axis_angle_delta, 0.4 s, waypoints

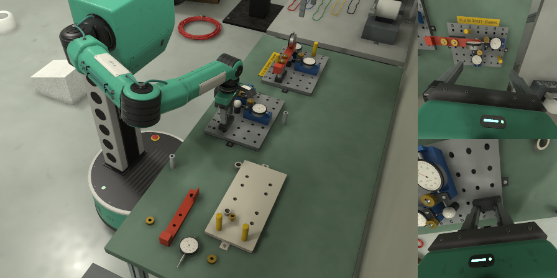R 501 -37 79, 0 0 -100, 12 -99 0, 48. L 551 502 272, 0 0 -100, 0 100 0, 110. Base. Camera 1019 -975 1028, -38 60 -71, 85 53 0

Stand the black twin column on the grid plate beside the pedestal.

right position: 0.0 0.0 -0.7; gripper: 3.6
base: 0.0 0.0 0.0
